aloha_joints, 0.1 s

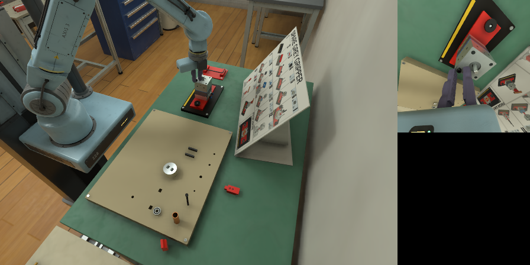R joints -33 32 12 103 -23 54 78, 437 335 96, 0 0 -100, 69 73 0, 13. Torso joints 522. Base. Camera 712 -303 602, -26 58 -77, 92 38 -2
[-0.573, 0.558, 0.212, 1.790, -0.396, 0.943, 1.361, 0.18, 0.522, 0.000, 0.000, 0.000]

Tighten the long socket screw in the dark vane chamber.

[-0.503, 0.568, 0.318, 1.795, -0.478, 0.953, 0.987, 0.18, 0.522, 0.000, 0.000, 0.000]
